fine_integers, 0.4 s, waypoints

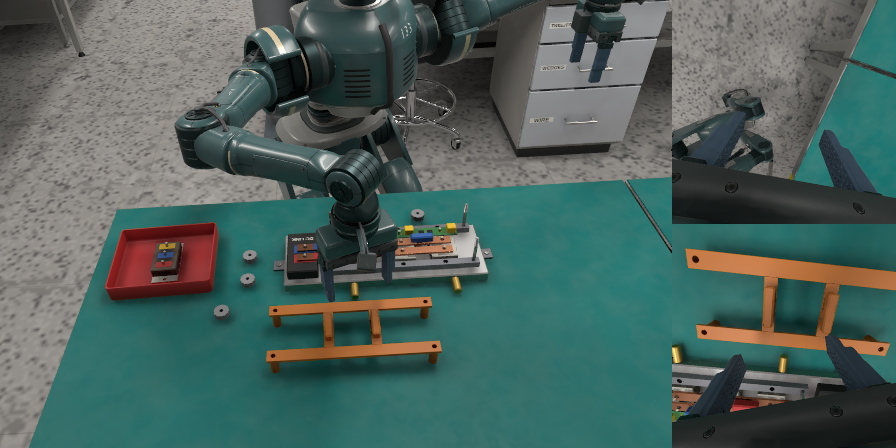R 549 -311 101, 0 1 -100, -14 -99 -1, 86. L 362 339 207, 0 -3 -100, 92 -38 1, 80. Base. Camera 1084 -616 780, -66 34 -67, 49 87 -4
54916,-31130,10063,-31232,2158,-3,8615,36177,33917,20703,25943,17297,-268,8010,0,0,0

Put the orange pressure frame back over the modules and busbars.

57494,-34005,7628,-30564,7144,-87,10065,36172,33916,20702,25946,17297,-269,8010,-3,-11,3
